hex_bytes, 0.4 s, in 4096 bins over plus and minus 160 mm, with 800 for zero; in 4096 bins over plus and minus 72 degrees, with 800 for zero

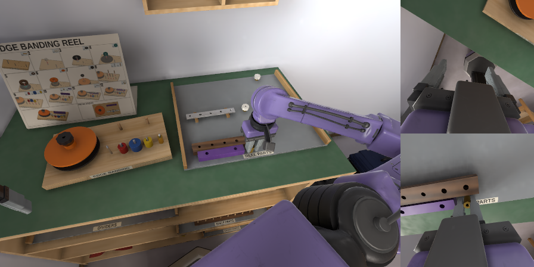R 178 547 366, 0 100 0, 98 0 21, 17. L -433 433 104, 0 100 0, 85 0 52, 94. Base. Head -31 52. Camera 1383, 0 79 61, 100 0 0

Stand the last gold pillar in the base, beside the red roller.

8436805F280180176CFFF800800800800800800000800800800800800
